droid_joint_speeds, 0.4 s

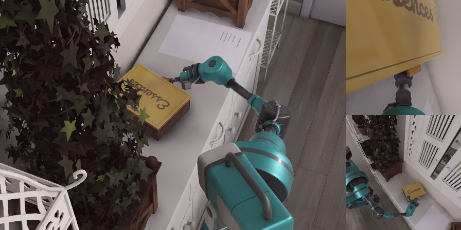R joints 8 59 20 55 -52 46 -159, 409 -618 53, 86 11 -50, 51 -18 84, 40. Torso joints 408. Camera 29 571 1539, 18 -57 -80, -96 -29 -1

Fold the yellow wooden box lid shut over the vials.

[-0.24, -0.02, 0.20, 0.11, 0.00, 0.01, 0.01, 0.00, 0.000]
